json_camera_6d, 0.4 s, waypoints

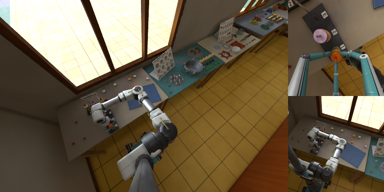R -338 297 968, 0 48 88, 88 42 -23, 35, tips 0 -24 199, 20 12 199, -21 12 199. Base. Camera 1093, 0 -48 -88
{"arm": {"position": [-0.338, 0.297, 0.968], "rotation": [0.479, -0.770, 0.422, 0.878, 0.422, -0.227], "gripper": 0.035, "thumb": [0.000, -0.024, 0.199], "index": [0.020, 0.012, 0.199], "middle": [-0.021, 0.012, 0.199]}, "base": [0.000, 0.000, 0.000]}

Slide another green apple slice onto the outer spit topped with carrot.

{"arm": {"position": [-0.331, 0.269, 0.930], "rotation": [0.479, -0.770, 0.422, 0.878, 0.423, -0.227], "gripper": 0.054, "thumb": [0.000, -0.033, 0.199], "index": [0.029, 0.017, 0.199], "middle": [-0.029, 0.017, 0.199]}, "base": [0.000, 0.000, 0.000]}
